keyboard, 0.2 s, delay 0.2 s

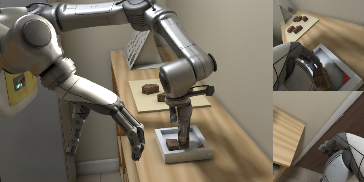R -80 337 740, 0 100 0, 99 0 -14, 104, tips 9 -10 133, 25 112 135, 7 113 135, -11 113 131. L 108 510 1190, 0 100 0, -8 0 -100, 57, tips 13 -14 134, 26 -87 135, 7 -87 135, -11 -47 60. Base. Camera 1427, -2 30 95, 100 6 0

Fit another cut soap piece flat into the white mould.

L> f7 x15 thumb 0 -1 0
